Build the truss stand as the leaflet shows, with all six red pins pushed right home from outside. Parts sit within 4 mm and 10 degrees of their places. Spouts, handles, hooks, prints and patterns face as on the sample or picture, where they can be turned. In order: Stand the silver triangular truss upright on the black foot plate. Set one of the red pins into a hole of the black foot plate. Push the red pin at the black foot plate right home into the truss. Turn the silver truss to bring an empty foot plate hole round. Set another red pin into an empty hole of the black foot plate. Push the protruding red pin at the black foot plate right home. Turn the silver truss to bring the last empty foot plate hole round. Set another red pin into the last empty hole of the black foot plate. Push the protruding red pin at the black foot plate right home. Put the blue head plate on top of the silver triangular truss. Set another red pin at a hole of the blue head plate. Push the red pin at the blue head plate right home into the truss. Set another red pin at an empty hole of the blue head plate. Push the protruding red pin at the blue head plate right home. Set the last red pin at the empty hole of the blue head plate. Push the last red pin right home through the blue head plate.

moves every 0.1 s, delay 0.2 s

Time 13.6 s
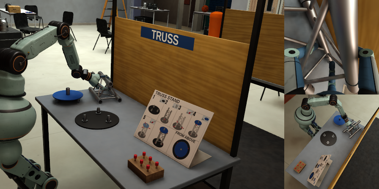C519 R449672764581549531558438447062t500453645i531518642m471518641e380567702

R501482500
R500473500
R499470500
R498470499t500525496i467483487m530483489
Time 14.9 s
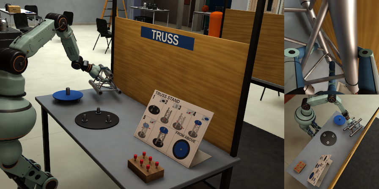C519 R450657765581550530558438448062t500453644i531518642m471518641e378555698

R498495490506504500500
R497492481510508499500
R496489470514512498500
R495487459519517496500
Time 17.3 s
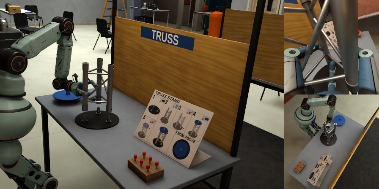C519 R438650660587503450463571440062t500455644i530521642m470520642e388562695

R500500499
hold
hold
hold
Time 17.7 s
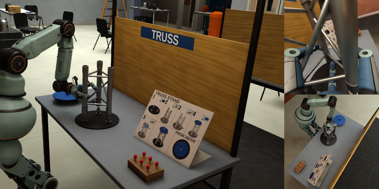C519 R438652660587504450463571440062t500455644i529521642m470521642e389563696

hold
hold
R499498500
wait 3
R500499500500500498500
R499501500500500497500
R499505499500500496500
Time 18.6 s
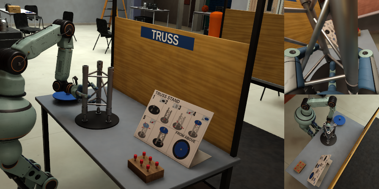C519 R438652660587503450463571440062t500455644i529521642m470521642e389564696

R500508499
R500509500500500498500
R500510500501500498500
R500511500
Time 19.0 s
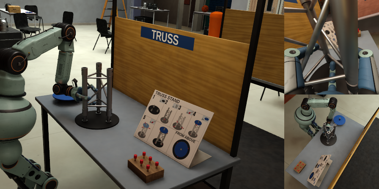C519 R438656660587499450465571439062t500455644i529521642m470521642e390570698

R500512500
R501511500501500499500
R500510500
R500508500
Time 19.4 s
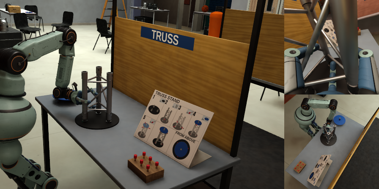C519 R438661660587499450465571439061t500456644i529521642m471522642e391575699

R502507500
R501502500
Rt500518498i465486486m529482490
hold
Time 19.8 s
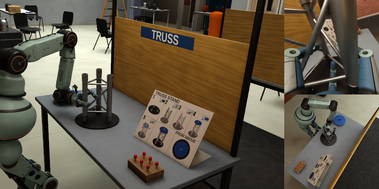C519 R438664660586499450465571439060t500456644i530520642m474522641e391579700

hold
R501502499501500499500t500510499i481492495m515491496
Rt500501500i499500501m501500500
R501502499t500499500i501501501m499501500
Rt500498500i501502500m497502500
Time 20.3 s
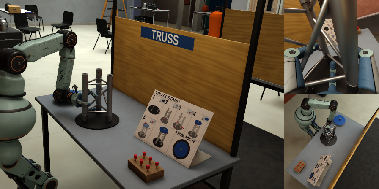C519 R438664660587499450465571439063t500453644i532521643m473521642e392578699

R500502500500500499500t500492501i509506501m488505502
R500501500t500478502i523513502m471512504
Rt500463499i538521500m461517503
Rt500471499i530516500m469514501
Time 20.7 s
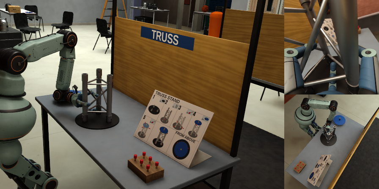C519 R438665660587499450466571439079t500446645i539525644m465525643e392579699

Rt500489501i516508500m483508500
Rt500499501i503501501
R498500501t500502501
R494500503t500501500
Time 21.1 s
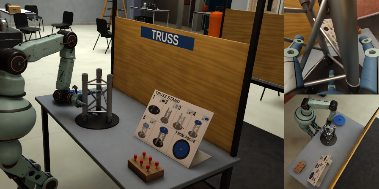C519 R438665660587499450466571439142t500416646i572542646m429542646e392579699

R489500506
R486501508i500499500
R483501510
R481500511
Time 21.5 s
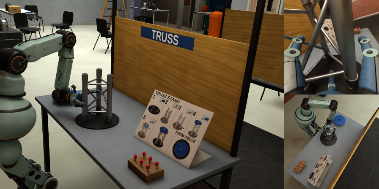C519 R435665662587499450466571439142t500417646i571542647m429542647e389579701

R477500512
R474500514
R472501516
R471501516
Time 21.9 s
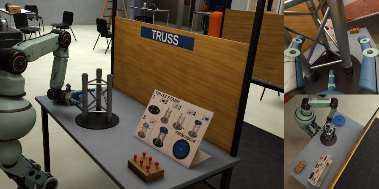C519 R424665668587498450466571439142t500417646i571541647m429542647e378580707

R477500513
R485500508
R493500504
hold
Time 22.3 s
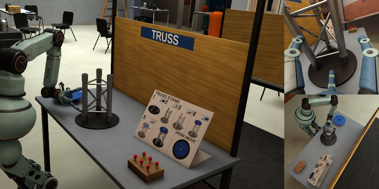C519 R415665673587498450466571439142t500417646i571541647m429542647e369580711

hold
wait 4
R501501501
hold
hold
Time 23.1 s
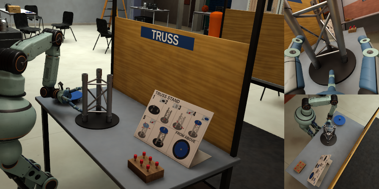C519 R414665674587498450466571439142t500417646i571541647m429542647e368580711

hold
Rt500505500i496498500m503498500
Ri482490505m517490505
Rt500505500i478488506m521487506
Rt500506500i478488504m522487504
Rt500507500i478487502m522487502
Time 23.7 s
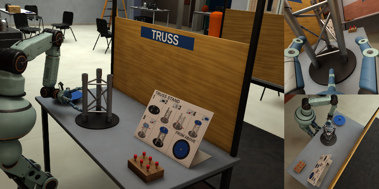C519 R414665674587498450466571439125t500422646i558533650m441534651e368580711

Ri478487500m522487500
Rt500502500i480488499m520488499
Ri482489498m519489498
Ri483490497m517490497
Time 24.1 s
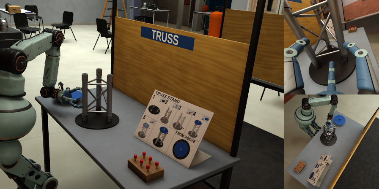C519 R414665674587498450466571439086t500429647i535520652m464521652e368580711

Ri484491496m516491496
Rt500499500i485491496m515491496
Rm511494497
R499500499
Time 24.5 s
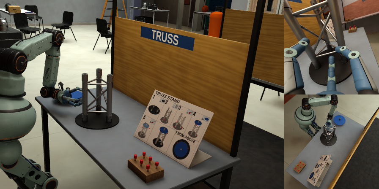C519 R414665674587498450466571439052t500429646i513508648m486508649e368580711

R496498493501502501500
R493495486501504503500
R489490475502506504500i499500500
R485486464502509506500
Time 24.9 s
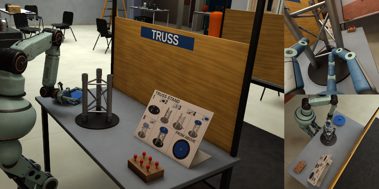C519 R413664671585501448463571440044t500428646i508504647m492504647e367578711

R485481454503513508500
R488477449503515511500
R499474447503516514500
R511472449503515515500
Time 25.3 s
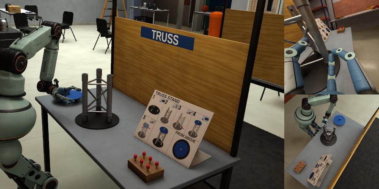C519 R406657652575513435445568451043t500428646i507504647m492504647e369563706

R524470451504513516500
R534471454504511517500
R540471454504508517500
R542473456505504515500
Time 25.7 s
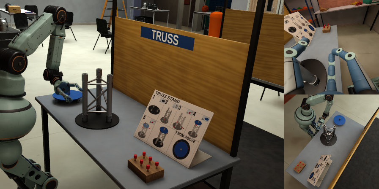C519 R412646633557531424425556466043t500428646i507504647m492504647e380544689

R543476455505500514500
R544480454505497513500
R545485456503496511500
R548490457502496510500
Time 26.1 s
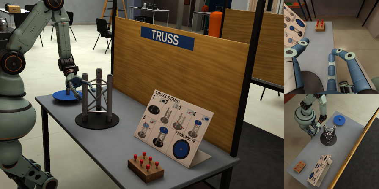C519 R429637613544549425412539474043t500428646i507504647m492504647e385522657

R551497461500496509500
R553502463498496508500
R554508465496496507500
R556513467495496507500
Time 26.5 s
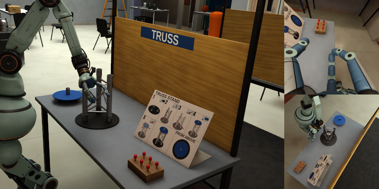C519 R453634593539558428408525469043t500428646i507504647m492504647e390520639

R556517469494496506500
R555520470493497506500
R553523471493497505500
R552526472493497504500
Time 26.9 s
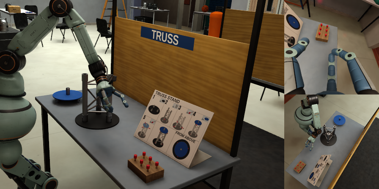C519 R476641578536556426407512464043t500428646i507504647m492504647e407533632

R549531472494497504500
R544534473495497503500
R534535476496497502500
R525535479497498501500
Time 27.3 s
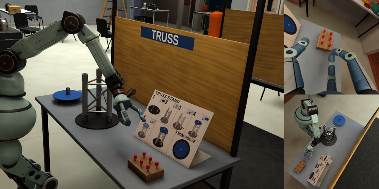C519 R494651567535553422408503461043t500428646i507504647m492504647e418547627

R516530484498499500500
R509525489499499500500
R505518493
R503511496
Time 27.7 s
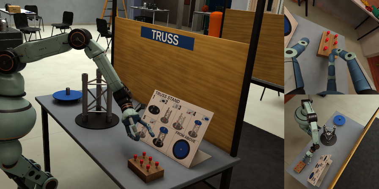C519 R504666558535550421409500459043t500428646i507504647m492504647e428567620

R501506498
hold
hold
hold
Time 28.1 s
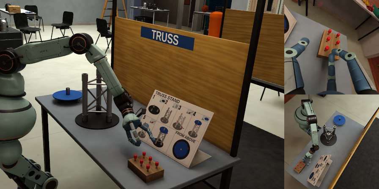C519 R504669557536550421409500459043t500428646i507504647m492504647e429569619

hold
R501503499t500515500i496498499m504498499
R502506497
R503510494t500514500m504498500
R504513492t500509500
R504514491t500507500i497499499
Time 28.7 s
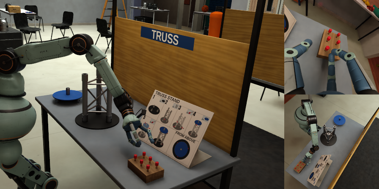C519 R505670556536550421409500459033t500441647i507503647m493503647e430572618

R505512491t500506500
R504509492t500505500
R503507492t500505500
R503504494t500505500
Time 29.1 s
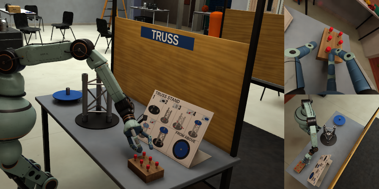C519 R507676552536550421409500459027t500449647i507503648m494503648e431578616

R502503496t500505500
Rt500505500i497500499
Rt500505500
Rt500505500
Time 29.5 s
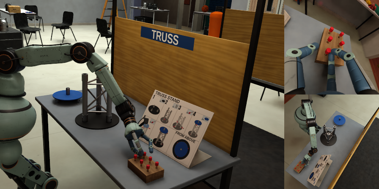C519 R508678549536550421409500459023t500455647i507503648m494503648e431580615

Rt500505500
Rt500505500
Rt500505500
Rt500505500
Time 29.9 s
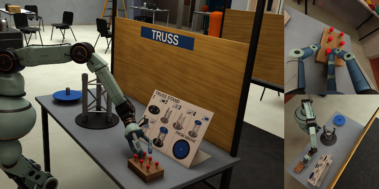C519 R508678549536550421409500459020t500460647i507503648m494503648e431580615

Rt500505500
Rt500505500
Rt500505500
Rt500506500
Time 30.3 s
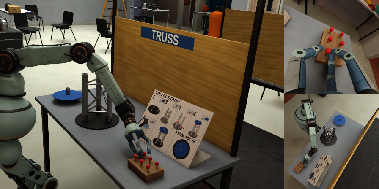C519 R508678549536550421409500459016t500467647i507503648m494503648e431580615

Rt500506500
Rt500506500
Rt500506500
Rt500503499i494498497m506497497
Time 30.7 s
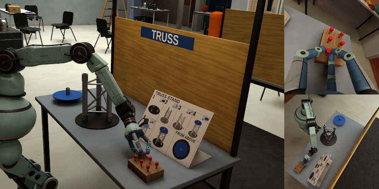C519 R508678550536550421409500459011t500474647i507503648m494503648e431580615

Rt500508496i487493492m513493491
Rt500513494i480489487m520489486
R500498500t500515493i478488484m522488484
R500495500
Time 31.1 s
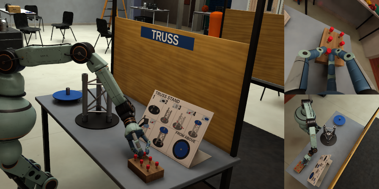C519 R508678550536550421409500459008t500477647i506503648m494503648e431580615

R500490500i479489485
R500487500
R500483500
R500481500
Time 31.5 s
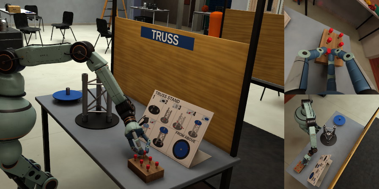C519 R508675550536550421409500459006t500478646i506502647m495502647e431577615

R500481500500501500500
R499481500
R500484500
R500489500
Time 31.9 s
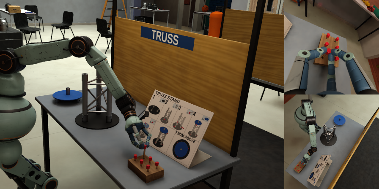C519 R508668550535550421409500459006t500478646i506502647m495502647e429572615

hold
R500499500
hold
hold
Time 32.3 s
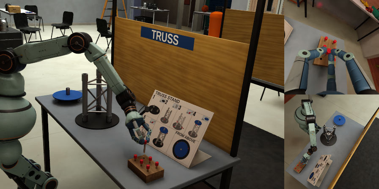C519 R508663550535550421409500459006t500478646i506502647m495502647e428568615

R497500507501500498500
R494501517503499496500
R491501530506499494500
R487501541509499492500
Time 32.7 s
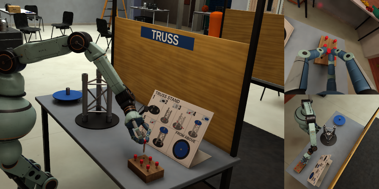C519 R507663553537551422409503459006t500478646i506502647m495502647e428566617

R483502552511499490500
R480503558512498488500
R481503555512498489500
R483502547511499491500
